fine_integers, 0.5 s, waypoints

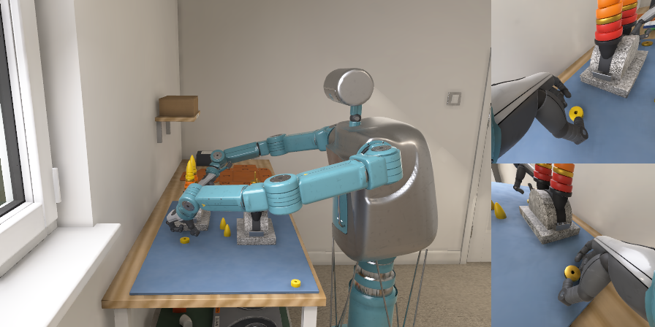R 631 -305 14, -22 36 -90, 86 52 0, 27, tips 17 17 106, 17 76 107, 6 44 74. L 682 63 38, -21 -37 -91, -88 48 0, 31, tips 16 -15 107, 16 -79 109, 6 -43 74. Base. Camera 514 1286 573, -3 -97 -23, -100 2 1
63058,-30518,1449,-13457,-23891,-3001,2749,1660,1740,10645,1655,7599,10743,629,4380,7392,68199,6260,3822,14009,-23671,3033,3108,1559,-1507,10743,1571,-7899,10871,624,-4331,7396,0,0,0

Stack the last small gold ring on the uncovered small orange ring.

62989,-30544,333,-13442,-23917,-3011,2738,1619,1725,10668,1557,7602,10734,631,4381,7404,68194,6274,3845,14009,-23672,3038,3137,1562,-1479,10795,1566,-7914,10875,626,-4351,7342,-2,-2,0
